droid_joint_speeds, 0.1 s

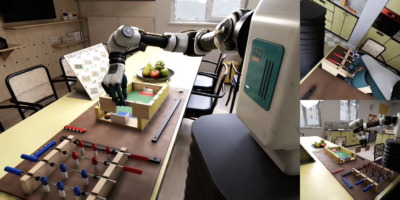R joints 7 74 115 110 -81 -41, 354 -334 961, -20 7 -98, 35 94 -1, 8, tips 15 35 125, 23 58 126, 7 57 125, -10 43 56, -22 41 51. Torso joints 335. Base. Camera 292 312 1286, -5 -89 -45, -100 5 0

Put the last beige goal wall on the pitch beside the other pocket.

[0.05, 0.02, -0.70, 0.14, -0.28, -0.61, 1.00, 0.000, 0.000, 0.000, 0.000, 0.000, 0.000, 0.000, 0.000, 0.000, 0.000, 0.000, 0.000, 0.000, 0.000, 0.000, 0.000, 0.000, 0.000, 0.00]
